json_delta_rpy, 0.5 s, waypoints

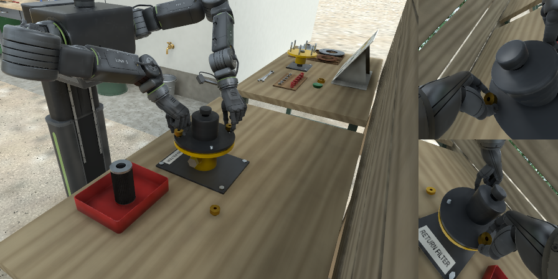R 450 -54 139, -1 1 -100, 97 22 -1, 11, tips 13 23 104, 13 58 105, 6 37 55, -8 33 50, -18 33 45. L 562 63 138, -1 2 -100, -82 58 2, 10, tips 14 -25 104, 12 -59 105, 5 -36 56, -8 -34 50, -18 -33 46. Base. Camera 906 -682 572, -42 75 -51, 86 51 4

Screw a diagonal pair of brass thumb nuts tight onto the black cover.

{"right": {"position": {"x": 0.8, "y": 0.5, "z": 1.3}, "rotation": {"roll": -0.3, "pitch": -0.7, "yaw": -58.3}, "grip": 0.00, "thumb": {"thumb_x": 0.9, "thumb_y": 15.0, "thumb_z": -3.9}, "index": {"index_x": 1.9, "index_y": -14.9, "index_z": -4.5}, "middle": {"middle_x": 0.0, "middle_y": 1.0, "middle_z": -1.8}, "ring": {"ring_x": 0.0, "ring_y": 0.1, "ring_z": -1.5}, "little": {"little_x": -0.1, "little_y": 1.0, "little_z": -2.0}}, "left": {"position": {"x": 2.5, "y": 0.8, "z": 0.6}, "rotation": {"roll": -0.6, "pitch": -0.6, "yaw": -57.9}, "grip": 0.00, "thumb": {"thumb_x": -0.3, "thumb_y": -12.7, "thumb_z": -3.8}, "index": {"index_x": 3.1, "index_y": 16.0, "index_z": -4.1}, "middle": {"middle_x": 0.0, "middle_y": -1.0, "middle_z": -2.5}, "ring": {"ring_x": -0.9, "ring_y": -0.9, "ring_z": -2.6}, "little": {"little_x": -0.2, "little_y": -1.0, "little_z": -2.6}}, "base": {"forward": 0.1, "left": 0.0, "turn_left": 0.0}}
